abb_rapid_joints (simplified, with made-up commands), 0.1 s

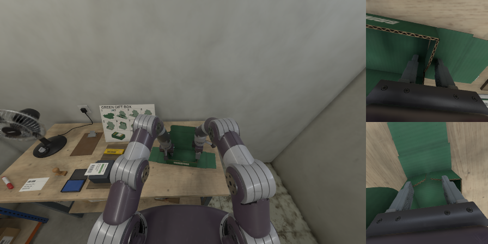R joints -12 37 36 71 -1 35 -69, 497 -98 75, 1 0 -100, -99 15 -1, 65. L joints -10 59 4 94 0 16 3, 516 113 27, 13 -2 -99, 12 99 -1, 38. Torso joints 838. Base. Camera 25 2 818, 73 1 -69, 1 -100 0
T_ROB_R: MoveAbsJ [-11.8,37.2,36.1,71.2,-0.6,35.1,-68.8], v10, fine, tool0;
T_ROB_R: g_MoveTo 64.6;
T_ROB_L: MoveAbsJ [-9.5,59.1,3.7,94.0,0.1,15.6,2.7], v10, fine, tool0;
T_ROB_L: g_MoveTo 38.5;
Set_torso [837.6];
Set_base [0.0,0.0,0.0];

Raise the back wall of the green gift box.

T_ROB_R: MoveAbsJ [-11.7,38.4,36.2,70.6,-0.5,35.1,-68.9], v50, fine, tool0;
T_ROB_R: g_MoveTo 64.9;
T_ROB_L: MoveAbsJ [-9.6,60.0,4.0,93.3,-0.3,14.8,3.0], v80, fine, tool0;
Set_base [0.0,-0.1,0.0];
